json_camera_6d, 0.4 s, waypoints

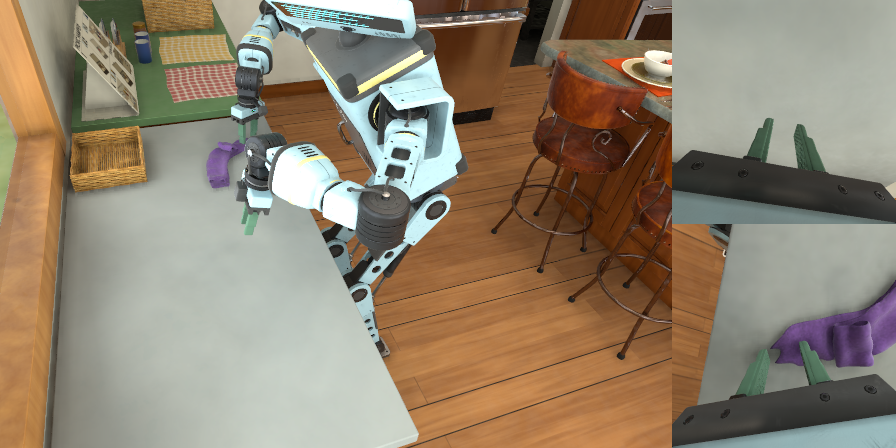R -299 -294 1727, -11 80 60, -58 44 -69, 42. L -210 2 1206, -30 77 56, 30 64 -71, 30. Base. Camera 1741, 5 -75 -65
{"right": {"position": [-0.299, -0.294, 1.727], "rotation": [0.809, 0.419, -0.413, -0.578, 0.436, -0.689], "gripper": 0.042}, "left": {"position": [-0.210, 0.002, 1.206], "rotation": [0.906, 0.039, 0.422, 0.303, 0.637, -0.709], "gripper": 0.030}, "base": [0.000, 0.000, 0.000]}

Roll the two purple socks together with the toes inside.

{"right": {"position": [-0.299, -0.294, 1.728], "rotation": [0.808, 0.420, -0.413, -0.578, 0.436, -0.690], "gripper": 0.038}, "left": {"position": [-0.210, 0.002, 1.206], "rotation": [0.906, 0.039, 0.422, 0.303, 0.637, -0.709], "gripper": 0.030}, "base": [0.000, 0.000, 0.000]}
